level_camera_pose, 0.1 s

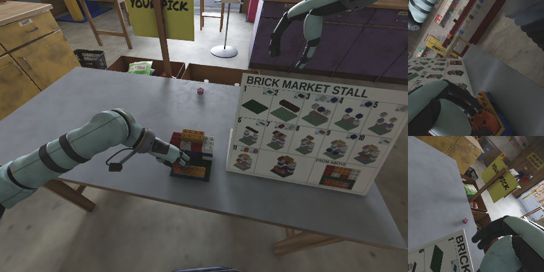R 168 150 332, 0 100 0, -49 0 87, 52, tips 13 7 104, 18 71 105, 3 71 105. L -72 435 249, 18 98 12, -97 16 16, 24, tips 12 -20 104, 18 -57 105, 3 -56 105. Base. Camera 1271, 1 77 64, 100 -2 0
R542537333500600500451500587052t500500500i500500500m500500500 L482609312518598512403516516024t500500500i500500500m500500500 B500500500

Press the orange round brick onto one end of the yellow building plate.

Rt500501500 L482609313517598511402515516010t502475491i499516495m500509497
